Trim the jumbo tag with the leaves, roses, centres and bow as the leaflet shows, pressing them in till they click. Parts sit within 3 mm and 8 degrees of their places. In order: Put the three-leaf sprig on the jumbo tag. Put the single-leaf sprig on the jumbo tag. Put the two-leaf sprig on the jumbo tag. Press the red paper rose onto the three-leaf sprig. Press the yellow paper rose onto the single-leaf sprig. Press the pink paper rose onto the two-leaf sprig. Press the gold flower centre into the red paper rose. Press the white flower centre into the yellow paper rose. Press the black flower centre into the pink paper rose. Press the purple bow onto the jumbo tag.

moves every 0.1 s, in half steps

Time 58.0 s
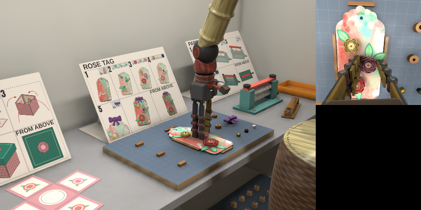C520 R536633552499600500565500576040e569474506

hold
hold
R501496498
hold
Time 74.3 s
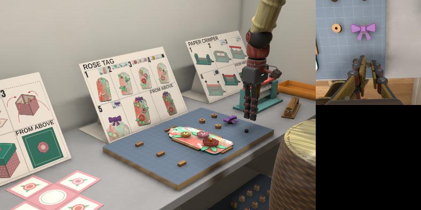C520 R581625571499600501571500570012e596470513

R408480469
R397490467
R397494465
R400494464
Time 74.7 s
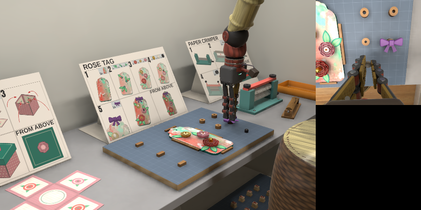C520 R563623566500600501571499571012e586468508

R400496464
R397498465
R397500465
R397500465
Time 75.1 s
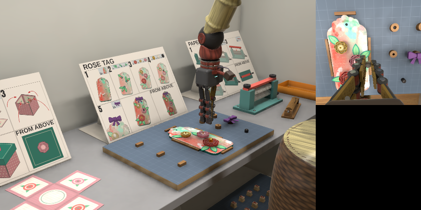C520 R539623558500600501571499570012e575469505

R402504468
R412510470
R433514478
R465520487
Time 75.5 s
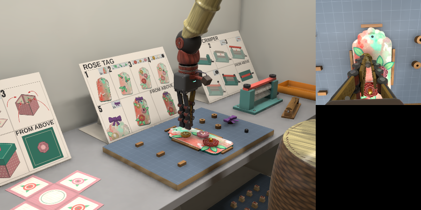C520 R522626553500600501571499571012e565473503

R489518495
hold
hold
hold
